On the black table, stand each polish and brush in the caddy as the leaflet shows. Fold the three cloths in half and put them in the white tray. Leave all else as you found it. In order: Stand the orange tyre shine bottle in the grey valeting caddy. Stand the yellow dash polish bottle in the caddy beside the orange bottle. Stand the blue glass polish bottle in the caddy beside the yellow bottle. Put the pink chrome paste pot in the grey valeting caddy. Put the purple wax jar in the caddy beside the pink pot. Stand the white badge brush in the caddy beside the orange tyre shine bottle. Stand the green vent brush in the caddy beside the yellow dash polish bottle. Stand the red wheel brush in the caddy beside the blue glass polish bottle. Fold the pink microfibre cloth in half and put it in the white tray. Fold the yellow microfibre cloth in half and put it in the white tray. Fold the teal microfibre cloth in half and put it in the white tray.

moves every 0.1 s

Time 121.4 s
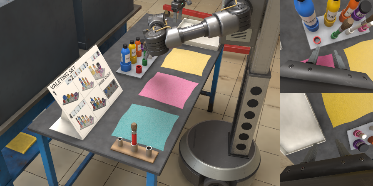C537 R561732755500600500447500415059e590641803 L512747659473590534579500562043e519677576

L493499450500492499500
L493499450500492499500
L493498450499492500500
L493498450499492500500
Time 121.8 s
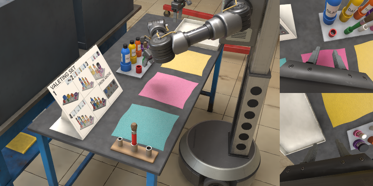C537 R561732755500600500447500415059e590641803 L509746639470591531571500570043e524675558

L493499451500493500500
L494499451500493500500e523493455
L494499450500492500500e525491457
L496499450500492500500
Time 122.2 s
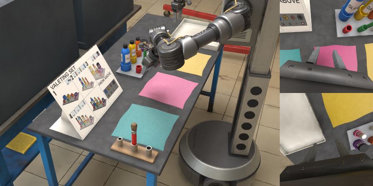C537 R561732755500600500447500415059e590641803 L507746620467591527564500577043e533673541

L496500449500492500500
L497501449500490500500
L497501449500487500500
L498501449500486500500
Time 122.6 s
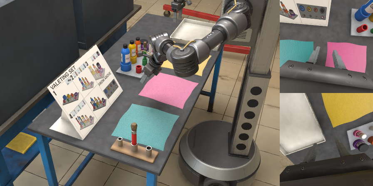C537 R561732755500600500447500415059e590641803 L506746600464591523553500585043e546671526

L499501449500486500500
L500501450500486500500
L501502449500486500500
L501503449499486500500
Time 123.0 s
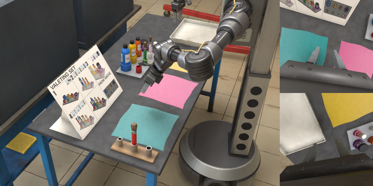C537 R561732755500600500447500415059e590641803 L506747580461591516536499593043e558668515

L501503448499486500500
L501502450500486500500
L501502449500486500500
L501502450500486500500
